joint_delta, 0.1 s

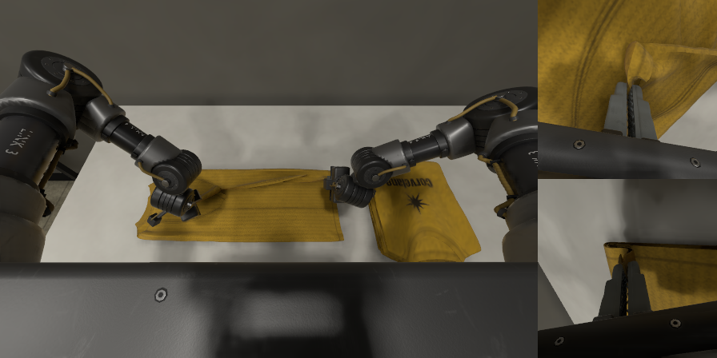R joints 78 31 -128 117 -41 -65 71, 487 -222 38, 62 -1 -79, -79 0 -62, 4. L joints 86 20 -137 128 -69 -48 138, 394 259 47, 34 16 -93, 82 44 37, 4. Torso joints 810. Base. Head 0 60. Camera 117 0 688, 50 0 -87, 0 -100 0

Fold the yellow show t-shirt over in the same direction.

R490496470477585500440496 L476508500472523485463502 T518 B500500500
